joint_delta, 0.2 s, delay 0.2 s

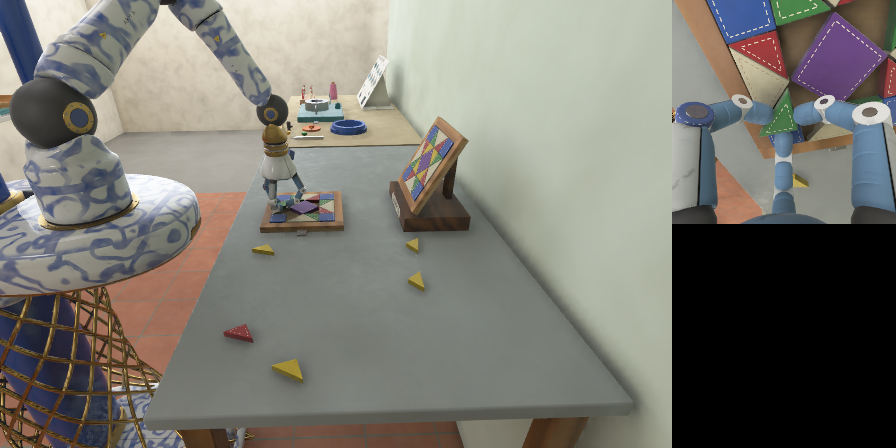R joints -68 47 -32 116 48 31 46, 367 273 34, 0 0 -100, 71 -70 0, 21, tips 0 -19 132, 16 9 132, -15 9 132. Torso joints 581. Base. Camera 505 -609 470, 1 87 -49, 100 -1 -1

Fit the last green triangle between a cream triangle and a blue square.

R513507509496505497490485t500501500i498499499m503499498 B500500500
